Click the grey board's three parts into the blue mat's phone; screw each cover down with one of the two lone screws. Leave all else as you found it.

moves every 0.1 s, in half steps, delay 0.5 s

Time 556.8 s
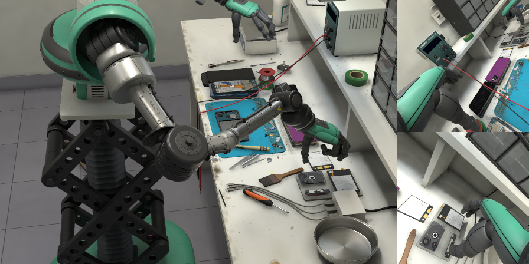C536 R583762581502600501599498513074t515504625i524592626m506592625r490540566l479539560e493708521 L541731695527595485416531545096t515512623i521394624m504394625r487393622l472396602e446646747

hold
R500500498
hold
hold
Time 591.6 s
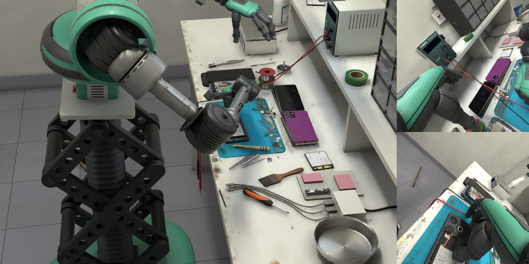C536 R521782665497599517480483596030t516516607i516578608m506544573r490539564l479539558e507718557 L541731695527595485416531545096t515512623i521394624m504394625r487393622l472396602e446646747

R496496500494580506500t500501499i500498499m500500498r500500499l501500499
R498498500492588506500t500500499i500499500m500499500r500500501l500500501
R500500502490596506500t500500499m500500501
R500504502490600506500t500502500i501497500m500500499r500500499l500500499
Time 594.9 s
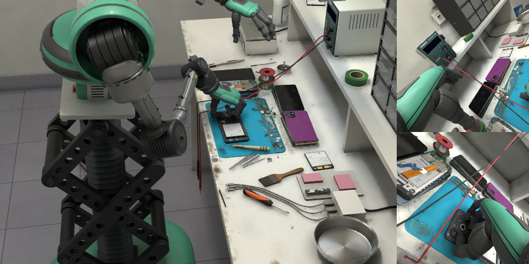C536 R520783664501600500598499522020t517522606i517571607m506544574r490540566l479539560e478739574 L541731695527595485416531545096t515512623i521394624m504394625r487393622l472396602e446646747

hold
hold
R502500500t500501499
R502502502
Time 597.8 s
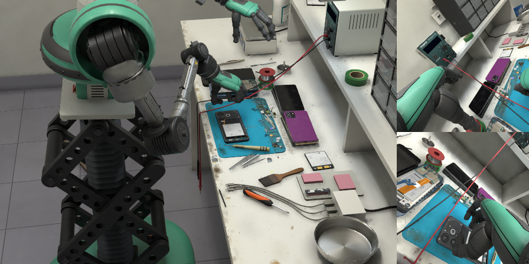C536 R521772665500600500598500518020t517523606i517572608m506544574r490540566l479539560e479738577 L541731695527595485416531545096t515512623i521394624m504394625r487393622l472396602e446646747

R552474410499456480500t500497500i500499500m499500500r499500500e530478371
R555482402499452478500t500501500i501496500m500500498r500500499l500500499e525464355
R555484402499454478500t499500500i500499500m500500499r501500500l500500501e513450356
R555486402499454478500t500503499i500498499r500500499l500500499e502436360
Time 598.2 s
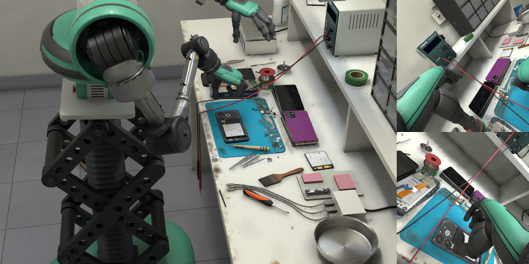C536 R523763661502600500597498522014t517527606i517567608m506544574r490540566l479539560e482737572 L541731696527595485416531545096t515512623i521394624m504394625r487393622l472396602e446646747

R555488402499454478500t500501500i499501500m500500502r500500501l500500501e496422368
R557492401499456482500e494408380
R559498403497456486500i500501501m500500501
R554504410494460496500
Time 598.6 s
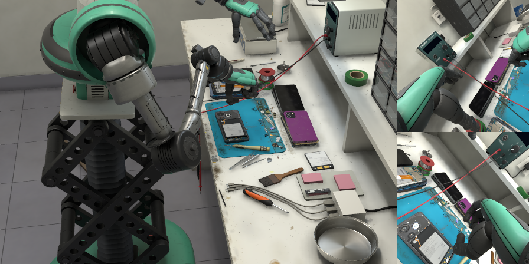C536 R534757643517599502584485551014t517526606i518566607m506544573r490540565l479539559e487730543 L541731695527595485416531545096t515512623i521394624m504394625r487393622l472396602e446646747

R552508418494466508500e522408453
R552512424491468514500
R552514424489470514500
R547516426489468514500
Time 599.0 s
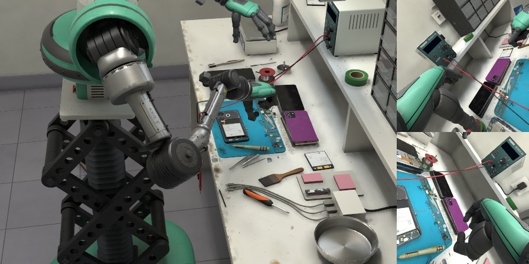C536 R546755622529595509559475577013t517527606i517566607m506543574r490540566l478539560e486711518 L541731695527595485416531545096t515512623i521394624m504394625r487393622l472396602e446646747

R550520420489464514500
R556522416489460516500
R558524413487456517500
R558526415487454517500
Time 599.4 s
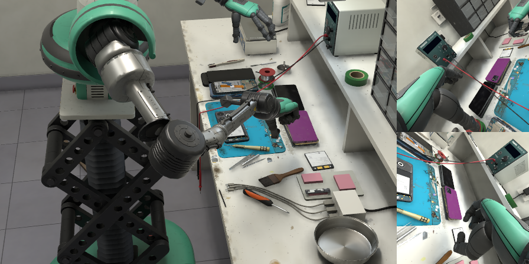C536 R557758604523597510538482591013t517527606i518567608m506543574r490540566l478539560e491695511 L541731695527595485416531545096t515512623i521394624m504394625r487393622l472396602e446646747

R547534430489462514500
R532540449492474508500
R515540471494484504500
R505532488496490502500
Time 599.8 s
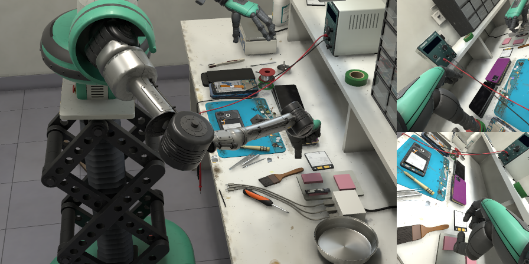C536 R569763586510599506514493599013t517527606i518567608m506543574r490540566l478539560e497696517 L541731695527595485416531545096t515512623i521394624m504394625r487393622l472396602e446646747

R500520498498496500500
R500508500
hold
hold
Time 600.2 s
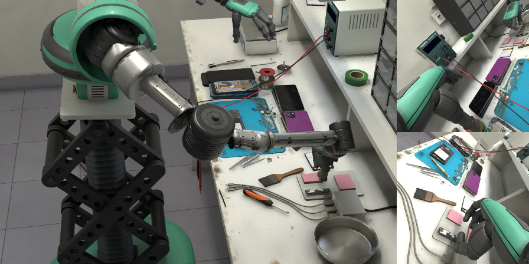C536 R577770572500600501489499599013t517527606i518567608m506543574r490540566l478539560e507700529 L541731695526595485416531545096t515512623i521394624m504394625r487393622l472396602e446646747

R500508500
R500520502500502500500
R500530504
R500536504500502500500
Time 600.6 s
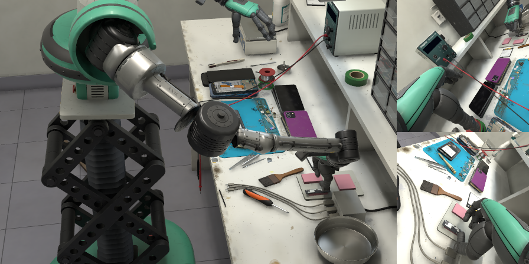C536 R577774572500600500486500599013t517527606i518567608m506543574r490540566l478539560e508700531 L541731695527595485416531545096t515512623i521394624m504394625r487393622l472396602e446646747

R500534502
R500528500
R500518500
R500510500
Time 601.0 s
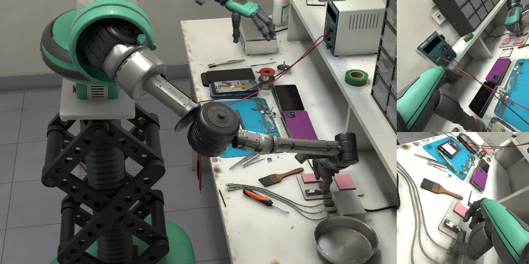C536 R577778572500600500487500599013t517527606i518567608m506543574r490540566l478539560e508702533 L541731695527595485416531545096t515512623i521394624m504394625r487393622l472396602e446646747

R500504500
hold
hold
Rt500505501i500495500
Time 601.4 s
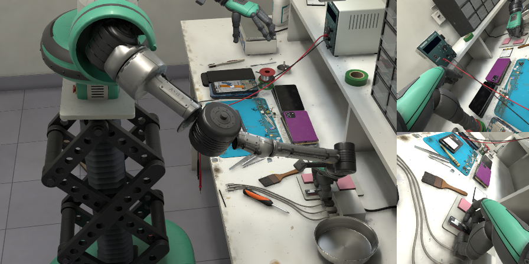C536 R577784572500600500488500599013t517527606i518567608m506543574r490540566l478539560e509704536 L541731695527595485416531545096t515512623i521394624m504394625r487393622l472396602e446646747

hold
Rt500505500i500495500
Ri501495500
Ri501495499
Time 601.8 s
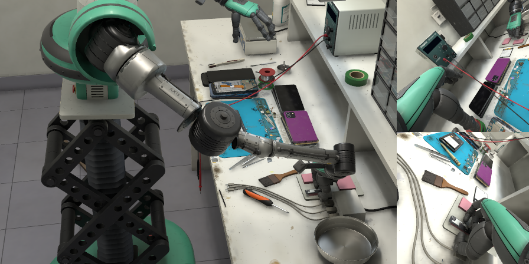C536 R577784573500600500488500599013t517527606i518567608m506543574r490540566l478539560e509705536 L541731695527595485416531545096t515512623i521394624m504394625r487393622l472396602e446646747

Rt500503500i500496500
Rt500504500i500499500
Rt500500499i500499499
Rt501502498i501496498m500500498r500500498l501500498
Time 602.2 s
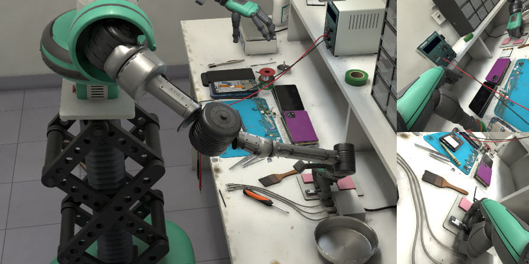C536 R577784572500600500488500599007t517531607i518561608m506543574r490540566l478539560e509705536 L541731695527595485416531545096t515512623i521394624m504394625r487393622l472396602e446646747

Rt501502498m500500497r500500497
Rt501503498i501496498m500500497l501500497
Rt500503499m500500497r500500497l501500497
Rm500500497r500500497
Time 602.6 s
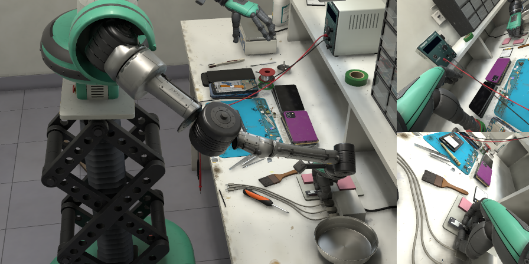C536 R577784573500600500488500599004t517532607i518559608m506543574r490540566l478539560e509705537 L541731695527595485416531545096t515512623i521394624m504394625r487393622l472396602e446646747

Rt500501500i500496499m500500497r500500497l500500498
Rm500500497r500500497l500500498
R500500498
R500494498m500500497r500501498l500501498
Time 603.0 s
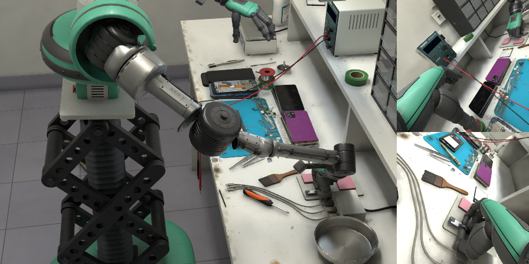C536 R577784573500600500488500599002t518534605i519558607m506543571r490540563l479539557e509705537 L541731695527595485416531545096t515512623i521394624m504394625r487393622l472396602e446646747

R500484498
R498470500
R494460506m500501499r500501499l500501499
R487452513
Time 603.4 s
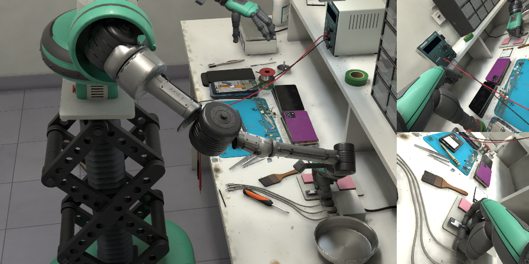C536 R577784573500600500488500599002t518534606i518558608m506543567r490540560l479539554e509705536 L541731695527595485416531545096t515512623i521394624m504394625r487393622l472396602e446646747

R477450527502500494500e478480453
R464454540503500486500
R451460554503500480500i501496498r499501499
R441466565505500476500
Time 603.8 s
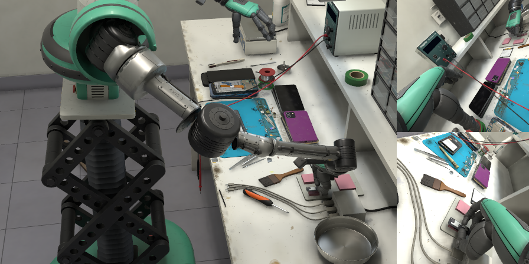C536 R577778573500600500488500599002t518534606i518557608m506544565r490541558l479540553e507703532 L541731695526595485416531545096t515512623i521394624m504394625r487393622l472396602e446646747

R435468573505500476500
R432470577505498476500
R434476577505498478500
R434484577505500482500e489494487
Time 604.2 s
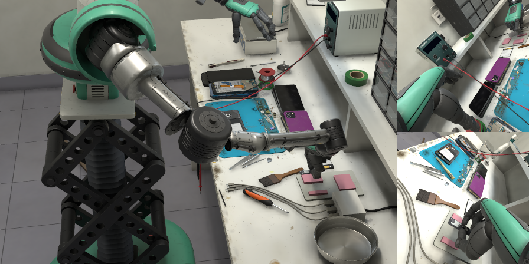C536 R570769581509600501488500599002t518534606i518557608m506544565r490542558l478541552e500699521 L541731695526595485416531545096t515512623i521394624m504394625r487393622l472396602e446646747

R436494579504500494500e504502504
R438504579500498510500
R440512579497498522500
R442520577497500526500
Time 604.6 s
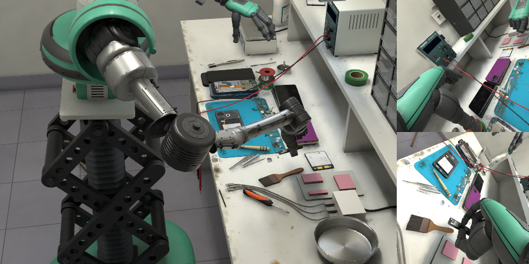C536 R557762597527596504488499599002t518534606i519557608m506544565r490542557l478541552e493697513 L541731695527595485416531545096t515512623i521394624m504394625r487393622l472396602e446646747

R445524574497500524500
R447528570495500524500
R453530564495500522500
R459534554497500520500
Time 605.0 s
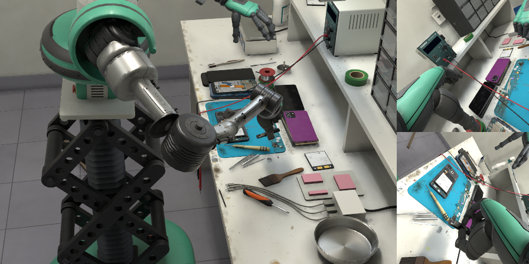C536 R544763614523597504487499599002t518534606i519557608m506544565r490542557l478541552e496700518 L541731695527595485416531545096t515512623i521394624m504394625r487393622l472396602e446646747

R470538539499500512500
R483540523500500506500
R492538510
R496532502
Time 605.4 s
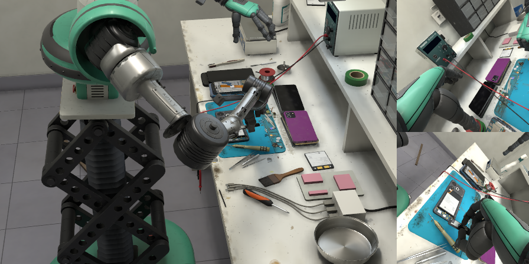C536 R532769629506600501488500599002t518534606i519557608m506544565r490542557l478541552e502707529 L541731695527595485416531545096t515512623i521394624m504394625r487393622l472396602e446646747

R498520500
R500508500
hold
hold
